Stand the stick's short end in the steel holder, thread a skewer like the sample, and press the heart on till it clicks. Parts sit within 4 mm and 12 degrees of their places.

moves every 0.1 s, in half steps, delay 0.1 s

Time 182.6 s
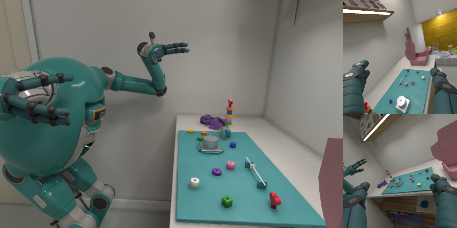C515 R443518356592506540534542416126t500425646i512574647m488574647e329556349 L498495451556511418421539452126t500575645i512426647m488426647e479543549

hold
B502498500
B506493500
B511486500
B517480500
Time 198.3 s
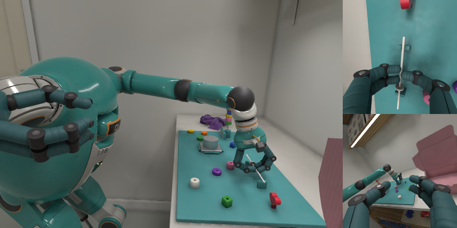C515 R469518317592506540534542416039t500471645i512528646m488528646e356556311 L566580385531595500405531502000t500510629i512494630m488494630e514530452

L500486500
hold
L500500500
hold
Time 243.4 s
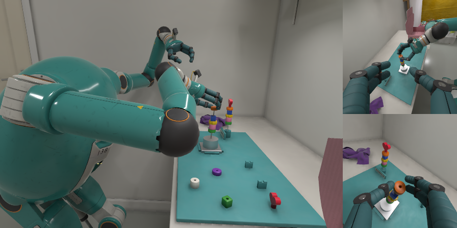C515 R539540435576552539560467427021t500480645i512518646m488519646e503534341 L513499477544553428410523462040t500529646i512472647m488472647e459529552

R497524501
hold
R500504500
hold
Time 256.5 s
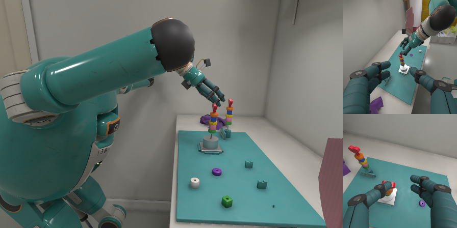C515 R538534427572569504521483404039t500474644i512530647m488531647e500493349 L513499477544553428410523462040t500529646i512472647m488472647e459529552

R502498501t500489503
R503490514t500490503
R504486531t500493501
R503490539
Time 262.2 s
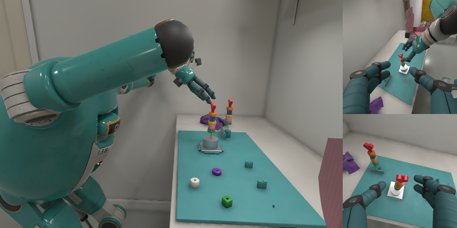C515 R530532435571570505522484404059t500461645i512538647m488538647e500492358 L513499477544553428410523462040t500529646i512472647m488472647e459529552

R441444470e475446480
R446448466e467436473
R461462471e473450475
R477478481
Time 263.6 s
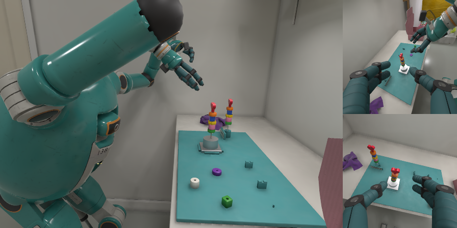C515 R521521430571570504522483404051t500465645i512534647m488534647e495480354 L513499477544553428410523462040t500529646i512472647m488472647e459529552

R567546522498500499500i500497500
R548538513t500503499m500497499
R530524506t500501500m500499500
R514512503
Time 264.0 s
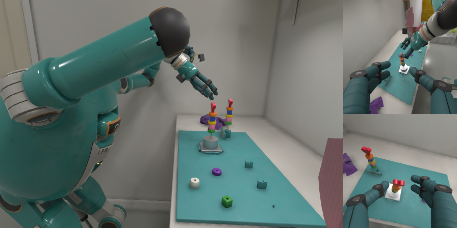C515 R534530434571570502521482404044t500469645i512531647m488531647e498487358 L513499477544553428410523462040t500529646i512472647m488472647e459529552

Rt500499500
Rt500499500
hold
Rm500499500
R504510499t500503499i500497499m500497499
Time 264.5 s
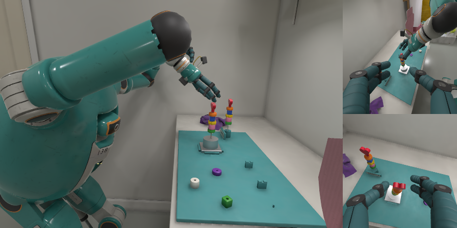C515 R536532435571570503521482404044t500469645i512530647m488530647e499488358 L513499477544553428410523462040t500529646i512472647m488472647e459529552

R508520501t500502500i500498500m500498500
R509528503t500503500i500498500m500497500
R508526503i500498500m500497500
R504518501t500504500i500496500m500495500
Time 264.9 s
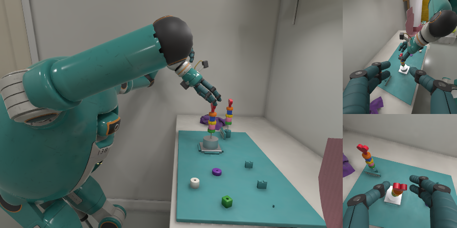C515 R538536435571570503521482404039t500471645i512528646m488528647e500490358 L513499477544553428410523462040t500529646i512472647m488472647e459529552

Rt500504500i500496500m500495500
Ri500496500m500496500
Rt500501500i500499500m500499500
Rt500502500i500498500m500498500
hold
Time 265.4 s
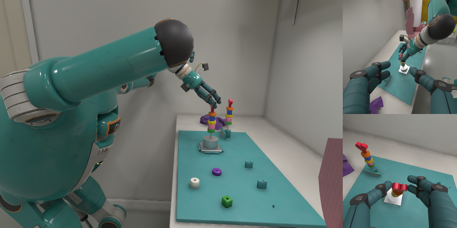C515 R538538435571570503521482404030t500475645i512523646m488523647e500491358 L513499477544553428410523462040t500529646i512472647m488472647e459529552

Rt500503500m500497500
Ri500498500m500496499
R501498503497500501500
R504496506496500501500t500503500
R506494506496500499500t500503499i500499500m500496499
R506494506496500499500i500499500
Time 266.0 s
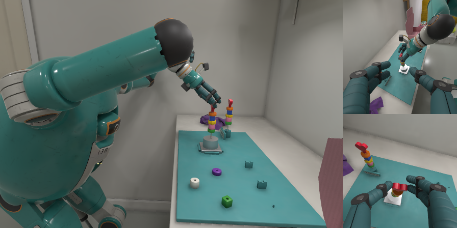C515 R538537436571570502521481404028t500476646i512521646m488523647e500491359 L513499477544553428410523462040t500529646i512472647m488472647e459529552

Rt500503499
R499498502
hold
hold
R504502499
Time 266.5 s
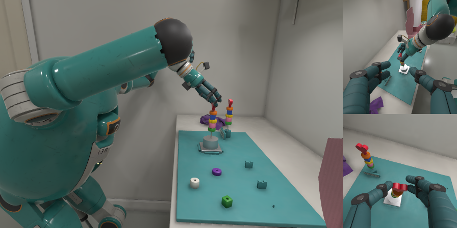C515 R539536436571570501521479405028t500476645i512520646m488523647e500491361 L513499477544553428410523462040t500529646i512472647m488472647e459529552

R508506496
R506508496
R501508498
R496506501
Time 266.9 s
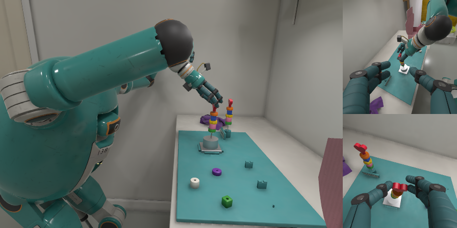C515 R540537436571570501521479405028t500476645i512520646m488523647e500491360 L513499477544553428410523462040t500529646i512472647m488472647e459529552

R491504501
R489504500
R490504499
R494504500
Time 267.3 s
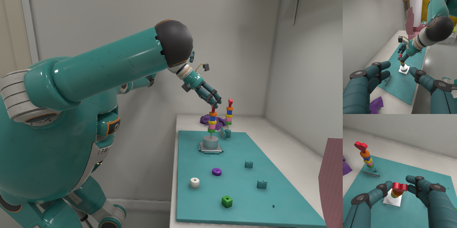C515 R539538436572570501521479405028t500477645i512520646m488523647e500491361 L513499477544553428410523462040t500529646i512472647m488472647e459529552

R498500499
R497500501
hold
hold
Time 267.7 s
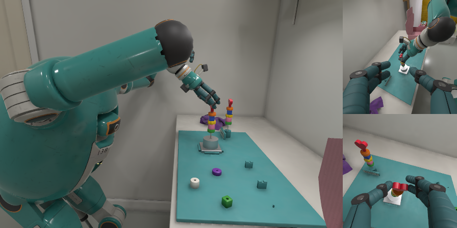C515 R538538436571570501521479405027t500477645i512520646m488523647e500491361 L513499477544553428410523462040t500529646i512472647m488472647e459529552

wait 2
R498500499
Rt500501500m500499500
Rt500499500i500501500m500501500
Rt500498500i500503500m500502500
Rt500496500i500504500m500503500
Rt500495500i500505500m500505500
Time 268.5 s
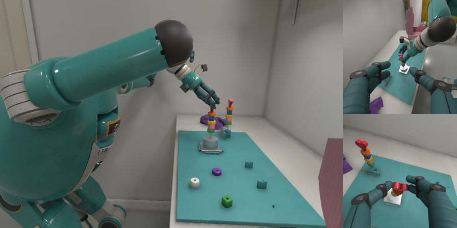C515 R537538436571570501521479405030t500476645i512521646m488524647e500491361 L513499477544553428410523462040t500529646i512472647m488472647e459529552

Rt500492500i500509500m500508500
hold
Ri500506500
hold
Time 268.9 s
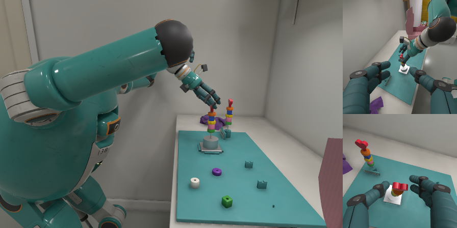C515 R537538436571570501521479405045t500468645i512529646m488531647e500491361 L513499477544553428410523462040t500529646i512472647m488472647e459529552

hold
hold
R492492499t500494500i500506500m500505499
R481484500
R466472501m500505500
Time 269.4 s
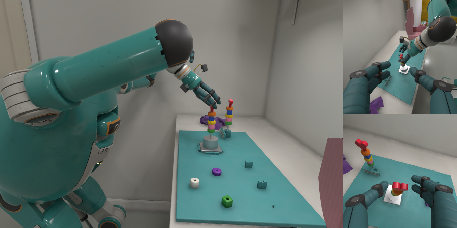C515 R537538436571570501521479405050t500466645i512533646m488533647e500491360 L513499477544553428410523462040t500529646i512472647m488472647e459529552

R456462499
R445452493
R440446483e479456488
R439446474
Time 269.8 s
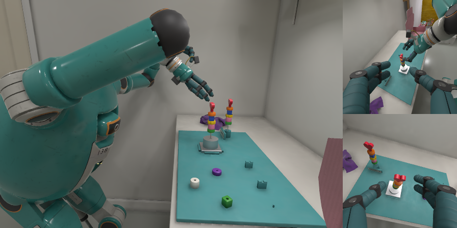C515 R528530435572570501521479405059t500461645i512537646m488538647e498486360 L513499477544553428410523462040t500529646i512472647m488472647e459529552

R446448468
R461462473
R476478483
R490490492
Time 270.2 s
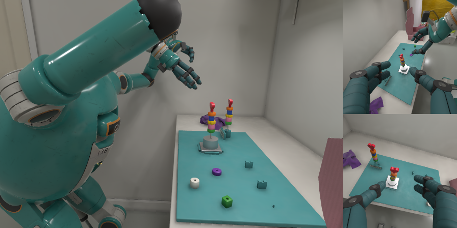C515 R516520429572570501521479405059t500461645i512538646m488538647e493478356 L513499477544553428410523462040t500529646i512472647m488472647e459529552

hold
hold
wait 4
R499500502
hold
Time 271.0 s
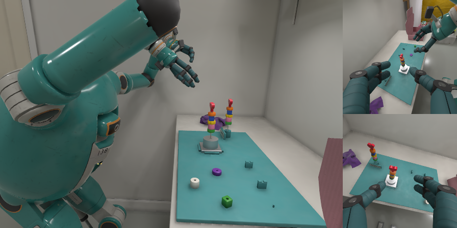C515 R515518428572570500521479405059t500461645i512538646m488538647e493477355 L513499477544553428410523462040t500529646i512472647m488472647e459529552

hold
hold
R511506504t500505500i500495500m500495500
R524514511
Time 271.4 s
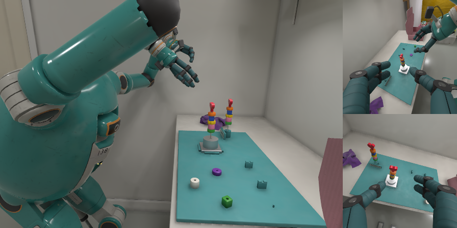C515 R515518428572570500521479405059t500461645i512537646m488538647e493477355 L513499477544553428410523462040t500529646i512472647m488472647e459529552

R546526521502500501500t500505500m500495500
R562534529t500501500i500500501m500499500
R569544527504500499500t500504499i500498500m500497499
R567544522t500503500i500497500m500497500
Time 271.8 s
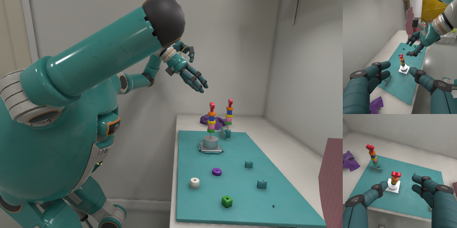C515 R526524433571570501521480404050t500466645i512534647m488534647e496481358 L513499477544553428410523462040t500529646i512472647m488472647e459529552

R550536514t500503500i500497500m500497500
R530526506t500501500i500498500
R512512502t500503500i500497500m500497500
Rt500499500i500499500m500499500
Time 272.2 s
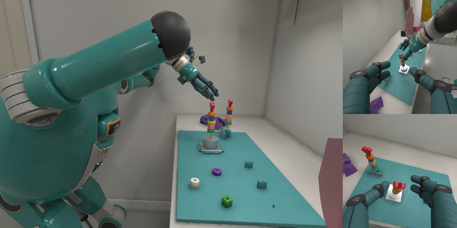C515 R535531436571570502521481404044t500469645i512531647m488530647e499488360 L513499477544553428410523462040t500529646i512472647m488472647e459529552

Rt500499500
Rm500501500
R503500499t500500501m500499500
R506510500t500503500i500497500m500497500
R509520499t500502500i500499500m500499500
